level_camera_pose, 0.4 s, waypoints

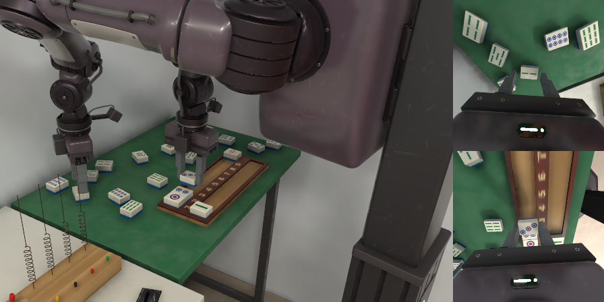R -50 513 905, 0 100 0, 88 0 -48, 39. L -293 524 874, 0 100 0, 46 0 -89, 52. Base. Camera 568, 3 44 90, 100 -6 0
R487628476500600500588500452039 L427631468500600500546500411052 B500500500

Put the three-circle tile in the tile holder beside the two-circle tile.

R487634476500600500588500452030 L427636468
